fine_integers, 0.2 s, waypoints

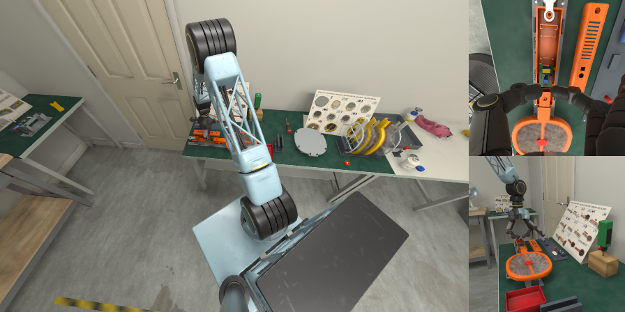R 729 -101 89, 0 0 -100, 77 -63 0, 13, tips 0 -19 158, 30 124 157, 0 17 160, -30 124 157. Camera 0 163 912, 47 -32 -82, -55 -83 0
72892,-10052,8903,-28395,-13430,-78,1263,0,-1932,15799,3034,12430,15725,0,1661,16018,-3034,12443,15711

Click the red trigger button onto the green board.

73213,-10658,8844,-28769,-12773,-298,1268,0,-1973,15795,3034,12438,15716,0,1658,16012,-3034,12433,15722
